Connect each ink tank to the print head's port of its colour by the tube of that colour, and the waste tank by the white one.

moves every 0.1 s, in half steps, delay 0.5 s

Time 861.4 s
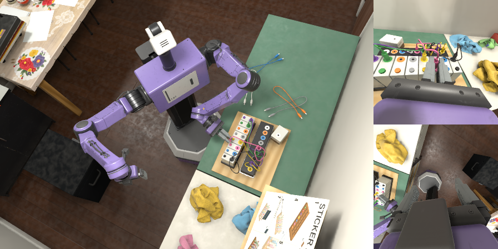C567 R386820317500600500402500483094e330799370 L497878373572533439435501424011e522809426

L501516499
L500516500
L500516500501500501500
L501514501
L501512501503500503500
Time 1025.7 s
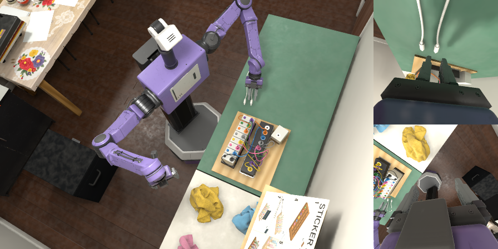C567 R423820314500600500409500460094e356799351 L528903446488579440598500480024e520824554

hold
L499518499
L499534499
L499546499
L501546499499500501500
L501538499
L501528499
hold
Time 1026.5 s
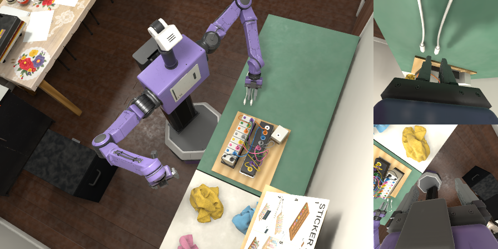C567 R423820314500600500409500460094e356799351 L528905446488579440598500480024e521825553

hold
hold
hold
L500502500500500500475
hold
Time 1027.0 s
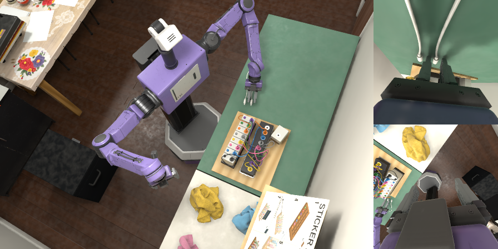C567 R423820314500600500409500460094e356799351 L528912446487578439598501480024e524827551

hold
L499502501
hold
hold
hold
L499474501
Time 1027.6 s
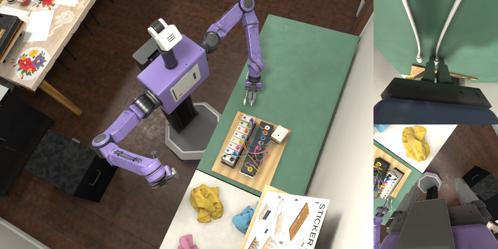C567 R423820314500600500409500460094e356799351 L528912446488578439598500480011e523827551

L503442500504502499500
L523404495512502489500
L549384491522504477500
L578388485533508462500
L606400479540510449500
L624416473543514444500
L633428462545518440500
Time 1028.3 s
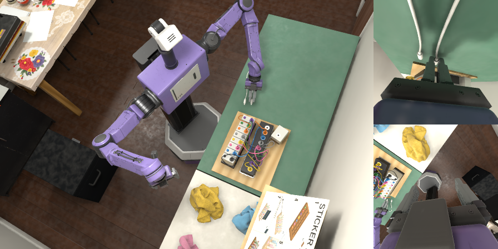C567 R423820314500600500409500460094e356799351 L529906446488579440598500480011e521826553

L623436441545524440500
L603442416545528442500e594536359
L571450391548534445500e593530330
L539458371549536450500e583518307
L507468360551538453500e565500288
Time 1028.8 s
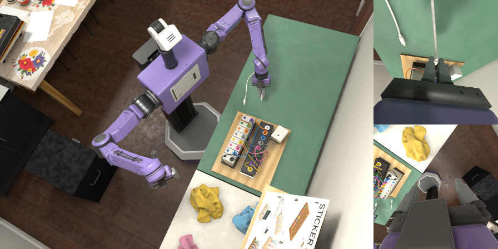C567 R423820314500600500409500460094e356799351 L549887441512592463591475467011e529827546

L485474356556538457500
L468480356560536461500
L459484358562532464500
L453486361567526466500
L450486364568522467500
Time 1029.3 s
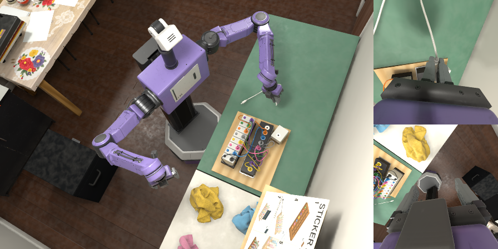C567 R423820314500600500409500460094e356799351 L560879424534593484573463443011e545832516

L452488365569516466500
L454494371567510466500
L468518394555506468500
L482544424541502473500
L496556460
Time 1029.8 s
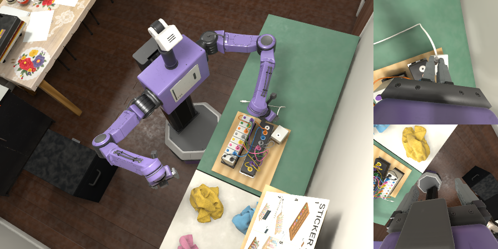C567 R423820314500600500408500460094e356799351 L554877398554584512552478418011e544823473

L506554483
L509542498
L507530502
hold
hold
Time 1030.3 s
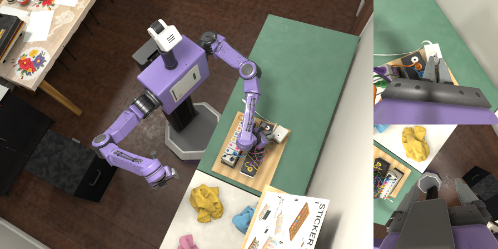C567 R422820313500600500408500460094e356799351 L548881379569563536547500412011e520822440

L501504501
hold
hold
hold
L500500500501500499500
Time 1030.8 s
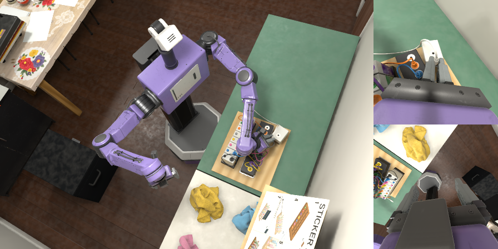C567 R423820313500600500409500460094e356799351 L549886379569563536547500412011e519826439

hold
hold
hold
L518498513
L534498525
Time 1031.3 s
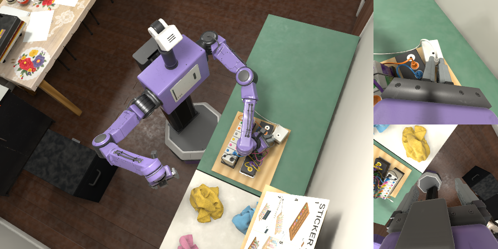C567 R423820314500600500409500460094e356799351 L549886379569563536547500412011e519826439

L549498536
L551502537501500499500
L540510531
L525518521
L512522510
